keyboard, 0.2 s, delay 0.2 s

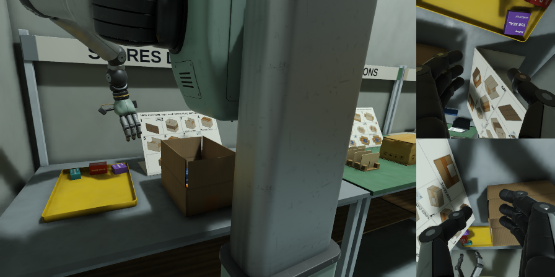R 79 152 991, -17 98 -7, 44 1 -90, 40, tips 0 -29 145, 23 28 147, 0 28 147, -23 28 147. L -321 230 921, 13 99 10, -60 0 80, 66, tips 0 42 145, 23 -41 146, 0 -41 147, -23 -41 147. Base. Camera 1247, 1 25 97, 100 -3 0

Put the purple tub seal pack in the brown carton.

L> a31 f32 w13 x1
